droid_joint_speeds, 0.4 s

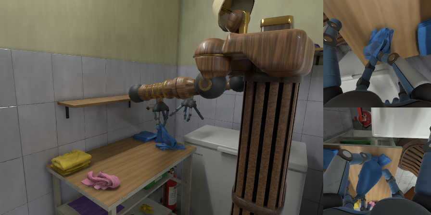R joints 85 86 -95 123 84 -81 -97, 540 -434 219, 8 9 -99, -71 70 0, 50, tips 0 -35 179, 146 0 158, 0 35 179, -145 0 158. L joints 0 80 -86 76 87 -93 -84, 630 -197 201, -14 -1 -99, 93 35 -13, 1, tips 0 10 182, 116 0 177, 0 -11 183, -116 0 177. Torso joints 382. Base. Camera -207 993 592, 57 -80 -17, -81 -58 3

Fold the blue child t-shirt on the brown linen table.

[0.00, 0.00, 0.00, 0.00, 0.00, 0.00, 0.00, 0.74, 0.000, 0.000, 0.000, 0.000, 0.000, 0.000, 0.000, 0.000, 0.000, 0.000, 0.000, 0.000, 0.23, 0.14, 0.08, 0.37, 0.05, -0.14, 0.15, 1.00, 0.000, 0.000, 0.000, 0.000, 0.000, 0.000, 0.000, 0.000, 0.000, 0.000, 0.000, 0.000, -0.002, 0.000, 0.000, 0.000]
